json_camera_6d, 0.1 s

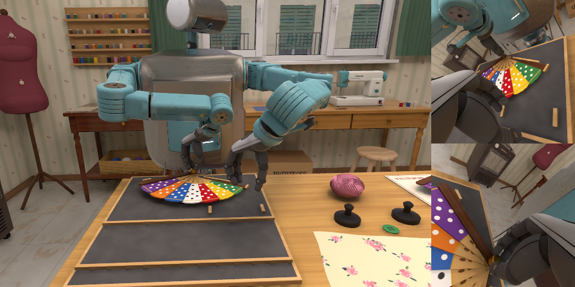R -71 73 860, 2 95 30, -73 -20 66, 10, tips 15 34 124, 24 60 125, 6 59 125. L 76 91 634, 1 96 29, 72 19 -67, 42, tips 15 -18 124, 21 -75 125, 4 -75 125. Base. Camera 385, -1 -95 -30
{"right": {"position": [-0.071, 0.073, 0.860], "rotation": [-0.686, 0.229, -0.690, -0.727, -0.195, 0.658], "gripper": 0.010, "thumb": [0.015, 0.034, 0.124], "index": [0.024, 0.060, 0.125], "middle": [0.006, 0.059, 0.125]}, "left": {"position": [0.076, 0.091, 0.634], "rotation": [0.693, -0.222, 0.686, 0.721, 0.195, -0.665], "gripper": 0.042, "thumb": [0.015, -0.018, 0.124], "index": [0.021, -0.075, 0.125], "middle": [0.004, -0.075, 0.125]}, "base": [0.000, 0.000, 0.000]}

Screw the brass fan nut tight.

{"right": {"position": [-0.072, 0.074, 0.860], "rotation": [-0.947, 0.109, -0.301, -0.320, -0.280, 0.905], "gripper": 0.000, "thumb": [0.016, 0.043, 0.122], "index": [0.023, 0.056, 0.124], "middle": [0.006, 0.054, 0.123]}, "left": {"position": [0.076, 0.091, 0.634], "rotation": [0.693, -0.222, 0.686, 0.721, 0.195, -0.665], "gripper": 0.042, "thumb": [0.015, -0.019, 0.124], "index": [0.021, -0.075, 0.125], "middle": [0.004, -0.075, 0.125]}, "base": [0.000, 0.000, 0.000]}
